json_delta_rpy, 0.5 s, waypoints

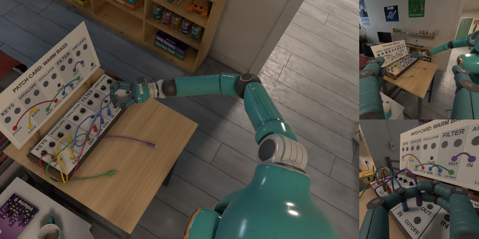R 597 -375 108, 83 55 -5, 55 -83 -2, 0, tips 0 -9 129, 12 4 130, -12 10 130. L 326 207 350, 28 -96 -7, -96 -28 -2, 126, tips 0 75 145, 12 -74 147, -12 -74 147. Base. Camera 286 175 1071, 3 -51 -86, -93 -33 15

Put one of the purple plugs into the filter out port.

{"right": {"position": {"x": 28.1, "y": -9.0, "z": -14.8}, "rotation": {"roll": -0.4, "pitch": -2.8, "yaw": 2.0}, "thumb": {"thumb_x": 0.0, "thumb_y": 17.2, "thumb_z": -13.2}, "index": {"index_x": 0.0, "index_y": -12.6, "index_z": -8.4}, "middle": {"middle_x": 0.0, "middle_y": -15.4, "middle_z": -8.7}}, "left": {"position": {"x": 0.0, "y": 0.2, "z": 0.0}}, "base": {"forward": -0.1, "left": -0.1, "turn_left": 0.0}}
